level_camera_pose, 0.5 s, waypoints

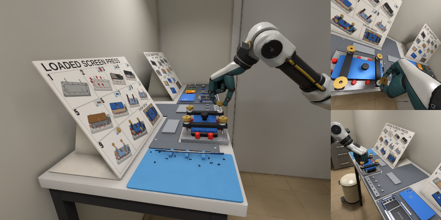R 180 163 570, -1 100 1, -75 -2 66, 10, tips 15 30 124, 16 64 125, 7 45 63, -10 43 56, -22 42 50. Base. Camera 240, -2 31 95, 100 6 0
R545541392499600501425498566010t500500500i500500500m500500500r500500500l500500500 B500500500

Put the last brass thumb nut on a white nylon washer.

R545542391499600502425498566000t501510497i501491498
